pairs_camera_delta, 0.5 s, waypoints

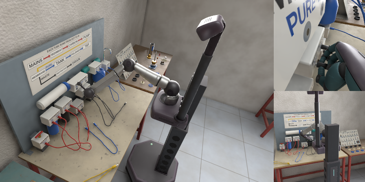R -434 41 1478, -61 46 64, 39 -53 75, 0, tips 14 41 104, 18 63 107, 6 45 62, -10 44 55, -22 42 50. Base. Camera 1161, 14 -78 -62

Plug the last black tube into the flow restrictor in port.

position x=-6 y=-2 z=+1 rotation rx=+0.1 ry=-0.2 rz=+0.1 thumb thumb_x=+8 thumb_y=+23 thumb_z=-20 index index_x=+7 index_y=-29 index_z=-21 middle middle_x=+0 middle_y=+0 middle_z=+1 ring ring_x=+0 ring_y=-1 ring_z=+1 little little_x=+0 little_y=+0 little_z=+0 | base forward=+0 left=+0 turn_left=+0.0
